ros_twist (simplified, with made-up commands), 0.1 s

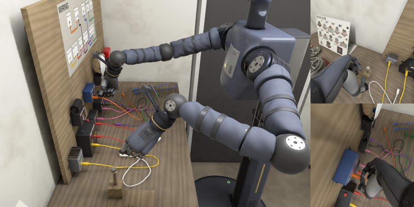R 696 -66 190, 46 50 -74, -4 -82 -57, 0, tips 16 37 106, 19 54 109, 7 44 64, -10 41 57, -22 41 52. L 519 339 234, 26 -47 -85, -70 -70 17, 11, tips 18 -29 106, 18 -65 108, 6 -43 74, -10 -40 66, -21 -39 60. Base. Camera 465 983 781, -3 -86 -51, -100 3 1

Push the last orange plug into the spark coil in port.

right_twist: {linear: {x: 0.000, y: 0.000, z: 0.000}, angular: {x: 0.00, y: 0.00, z: 0.00}}
right_gripper: {position: 0.000}
right_thumb: {thumb_x: 0.000, thumb_y: 0.000, thumb_z: 0.000}
right_index: {index_x: 0.000, index_y: 0.000, index_z: 0.000}
right_middle: {middle_x: 0.000, middle_y: 0.000, middle_z: 0.000}
right_ring: {ring_x: -0.001, ring_y: 0.010, ring_z: -0.006}
right_little: {little_x: 0.000, little_y: 0.000, little_z: 0.000}
left_twist: {linear: {x: 0.000, y: 0.000, z: 0.000}, angular: {x: 0.00, y: 0.00, z: 0.00}}
left_gripper: {position: 0.011}
left_thumb: {thumb_x: 0.000, thumb_y: 0.000, thumb_z: 0.000}
left_index: {index_x: 0.000, index_y: 0.000, index_z: 0.000}
left_middle: {middle_x: 0.000, middle_y: 0.000, middle_z: 0.000}
left_ring: {ring_x: 0.000, ring_y: 0.000, ring_z: 0.000}
left_little: {little_x: 0.000, little_y: 0.000, little_z: 0.000}
cmd_vel: {linear: {x: 0.000, y: 0.000}, angular: {z: 0.00}}
